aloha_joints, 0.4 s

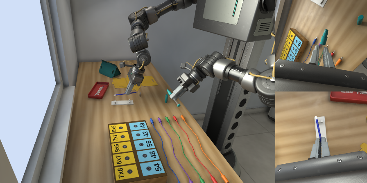R joints 65 13 -93 80 -74 -44 -13, 562 -121 819, 35 -12 -93, -24 -97 3, 5. L joints 43 31 -86 125 -41 -78 -137, 413 84 863, 59 -23 -77, -80 -9 -59, 13. Torso joints 818. Base. Camera 935 707 1323, -41 -78 -48, -89 45 3
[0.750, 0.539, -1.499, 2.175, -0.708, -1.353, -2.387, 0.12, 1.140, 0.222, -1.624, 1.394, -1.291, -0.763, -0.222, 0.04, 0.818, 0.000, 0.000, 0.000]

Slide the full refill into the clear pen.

[0.725, 0.536, -1.459, 2.177, -0.742, -1.357, -2.388, 0.00, 1.264, 0.234, -1.763, 1.487, -1.257, -0.504, -0.377, 0.05, 0.817, 0.000, 0.000, 0.000]
